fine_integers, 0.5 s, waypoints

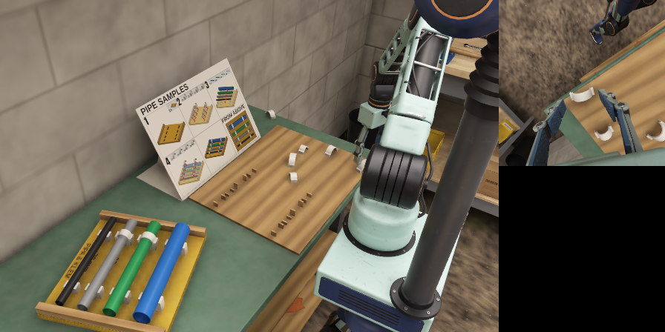R 189 -494 72, 0 0 -100, 42 91 0, 75. Base. Camera -70 749 943, 38 -69 -61, -87 -50 2
18926,-49431,7175,6740,30662,-38,7485,0,0,0

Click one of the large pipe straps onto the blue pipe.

18934,-49435,3263,6747,30667,-31,7486,1,3,0
